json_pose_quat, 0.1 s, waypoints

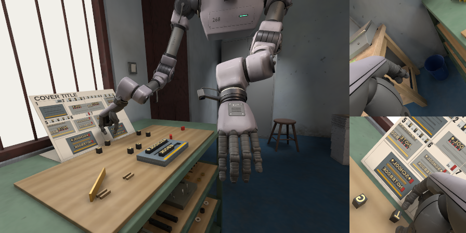R 354 -539 81, 1 0 -100, 3 -100 0, 16, tips 15 25 124, 22 68 125, 5 44 74, -11 40 66, -27 37 59. L 622 -38 105, 0 0 -100, -100 0 0, 96, tips 15 12 123, 26 -105 124, 5 -106 125, -16 -106 122, -40 -102 103. Base. Camera 990 -59 292, -95 -25 -21, -24 97 -5
{"right": {"position": [0.354, -0.539, 0.081], "rotation": [0.000, 1.000, 0.013, 0.006], "gripper": 0.016, "thumb": [0.015, 0.025, 0.124], "index": [0.022, 0.068, 0.125], "middle": [0.005, 0.044, 0.074], "ring": [-0.011, 0.040, 0.066], "little": [-0.027, 0.037, 0.059]}, "left": {"position": [0.622, -0.038, 0.105], "rotation": [0.000, -0.707, 0.707, 0.000], "gripper": 0.096, "thumb": [0.015, 0.012, 0.123], "index": [0.026, -0.105, 0.124], "middle": [0.005, -0.106, 0.125], "ring": [-0.016, -0.106, 0.122], "little": [-0.040, -0.102, 0.103]}, "base": [0.000, 0.000, 0.000]}

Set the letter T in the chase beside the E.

{"right": {"position": [0.348, -0.559, 0.063], "rotation": [0.003, 0.997, -0.081, -0.001], "ring": [-0.012, 0.041, 0.065]}}
